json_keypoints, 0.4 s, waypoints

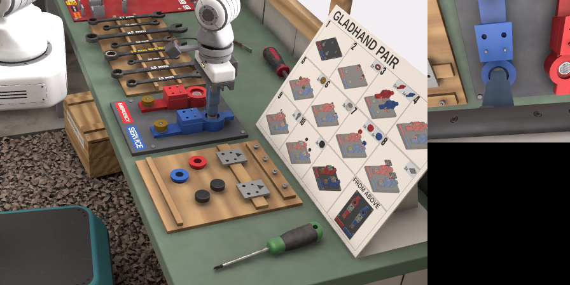R 465 -315 53, 1 0 -100, -14 99 0, 0. Base. Camera 193 -1447 775, 20 80 -57, 98 -20 5
{"arm": {"points": [463.9, -315.5, 173.1, 466.3, -325.4, 53.1, 463.6, -305.6, 53.1]}, "base": [0.0, 0.0, 0.000]}

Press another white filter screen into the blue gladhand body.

{"arm": {"points": [464.0, -315.7, 166.9, 466.5, -325.4, 47.0, 463.7, -305.6, 46.9]}, "base": [0.2, 0.0, 0.000]}
